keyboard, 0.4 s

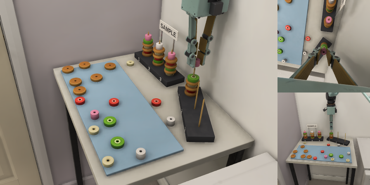R 204 488 881, 0 100 -1, 88 1 47, 27. Camera 659, 1 58 81, 100 -2 0

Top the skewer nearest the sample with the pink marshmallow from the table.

> w1 x1
